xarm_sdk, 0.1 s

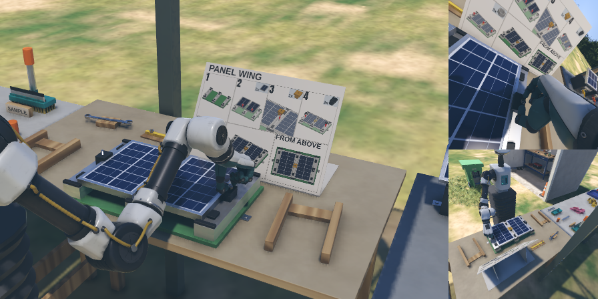R 551 -395 73, -1 -1 -100, 97 -23 -1, 8, tips 18 30 106, 18 64 108, 6 43 72, -10 40 63, -21 39 56. Base. Camera -528 -885 811, 80 38 -47, 44 -90 2
arm.set_servo_cartesian([551.3, -395.2, 73.1, -179.3, 0.6, 76.8])
arm.set_gripper_position(74)
arm.move_thumb(17.5, 30.1, 106.0)
arm.move_index(18.1, 63.8, 108.0)
arm.move_middle(6.2, 43.0, 72.1)
arm.move_ring(-10.0, 40.2, 63.4)
arm.move_little(-21.5, 38.9, 56.2)
base.move(0.0, 0.0, 0.0)

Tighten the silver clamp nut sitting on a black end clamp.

arm.set_servo_cartesian([552.5, -394.7, 73.9, -179.5, 0.0, 106.0])
arm.set_gripper_position(72)
arm.move_thumb(17.5, 30.2, 105.9)
arm.move_index(18.0, 63.8, 108.0)
arm.move_middle(6.2, 43.5, 73.5)
arm.move_ring(-10.0, 40.2, 65.3)
arm.move_little(-21.5, 38.8, 57.3)
base.move(0.0, 0.1, 0.0)
